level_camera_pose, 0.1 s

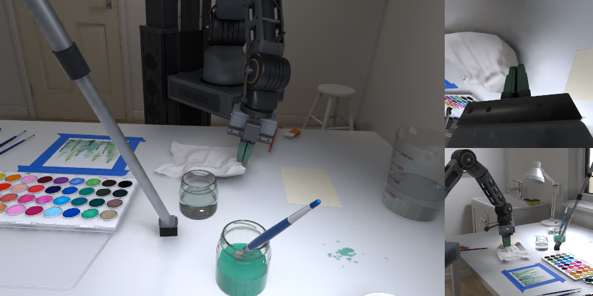R 64 325 646, -17 99 2, 98 17 -11, 2. Camera 358, 2 43 90, 100 -5 0
R516581411483599502598517489002

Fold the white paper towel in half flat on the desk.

R515583411481598502598519489003
